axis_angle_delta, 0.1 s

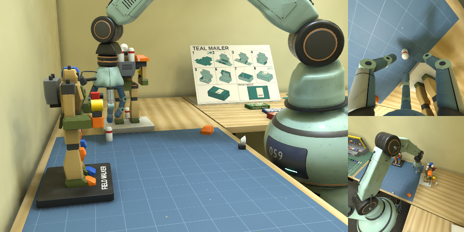R 431 -337 861, 2 -6 -100, -18 -98 5, 49, tips 0 -32 147, 28 16 146, -28 16 147. Base. Camera 719 646 1099, -45 -86 -23, -89 46 0

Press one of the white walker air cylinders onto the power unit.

position: 0.0 0.0 -1.2; gripper: 4.2; thumb: 0.0 0.3 -0.1; index: -0.3 -0.1 -0.1; middle: 0.3 -0.2 -0.1
base: 0.0 0.0 0.0
